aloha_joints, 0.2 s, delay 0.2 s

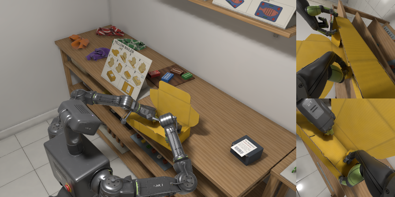R joints 78 32 -56 103 62 -94 38, 512 -92 914, -6 -3 -100, 92 38 -7, 49, tips 15 16 124, 23 79 125, 7 82 124, -10 40 61, -21 39 56. L joints 85 44 -82 107 59 -51 -15, 570 105 880, 62 16 -77, -28 96 -2, 0, tips 15 -44 121, 18 -55 124, 7 -55 122, -10 -43 56, -22 -42 51. Torso joints 267. Base. Camera -304 -823 2022, 53 59 -61, 74 -67 0
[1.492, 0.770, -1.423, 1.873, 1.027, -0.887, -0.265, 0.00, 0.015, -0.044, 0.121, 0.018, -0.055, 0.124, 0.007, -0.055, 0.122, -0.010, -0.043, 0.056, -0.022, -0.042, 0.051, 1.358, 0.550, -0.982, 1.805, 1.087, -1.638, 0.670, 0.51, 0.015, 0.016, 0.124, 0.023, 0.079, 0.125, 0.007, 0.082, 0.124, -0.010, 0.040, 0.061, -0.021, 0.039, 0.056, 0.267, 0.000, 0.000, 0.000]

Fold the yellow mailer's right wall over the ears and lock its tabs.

[1.485, 0.768, -1.429, 1.869, 1.034, -0.887, -0.265, 0.00, 0.021, -0.074, 0.103, 0.020, -0.037, 0.115, 0.005, -0.041, 0.115, -0.010, -0.043, 0.056, -0.021, -0.041, 0.052, 1.352, 0.561, -0.980, 1.808, 1.091, -1.630, 0.655, 0.49, 0.015, 0.017, 0.124, 0.024, 0.079, 0.125, 0.006, 0.078, 0.124, -0.010, 0.041, 0.062, -0.021, 0.040, 0.056, 0.267, 0.000, 0.000, 0.000]
